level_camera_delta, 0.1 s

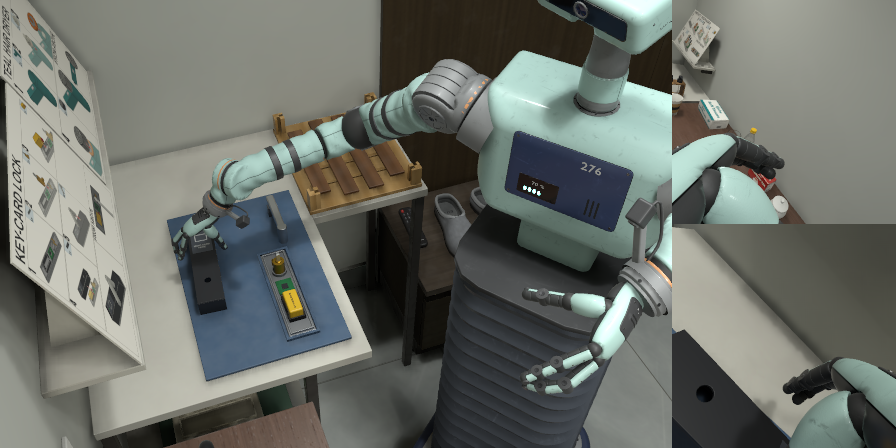R -328 1177 1076, 0 100 0, -97 0 -25, 81, tips 13 -9 104, 18 88 105, 3 88 105. L 189 642 455, -90 37 21, 15 -19 97, 81, tips 13 10 103, 18 -89 104, 3 -89 105. Base. Camera 1261, -2 72 70, 100 3 0

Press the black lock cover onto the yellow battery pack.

R500511501500500500494t500504501i500495501m500494501 B500500500
